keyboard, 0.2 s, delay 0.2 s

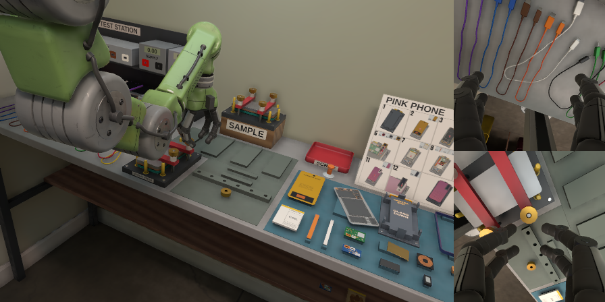R -36 397 812, 0 100 0, 79 0 62, 35, tips 19 -25 147, 18 25 146, -18 24 146, -18 -24 146. L -529 352 1074, 0 100 0, 100 0 -5, 126, tips 18 74 147, 18 -74 147, -18 -74 147, -18 74 147. Base. Camera 498, 5 46 88, 99 -11 0

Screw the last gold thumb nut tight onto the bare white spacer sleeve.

R> d11 s4 q23
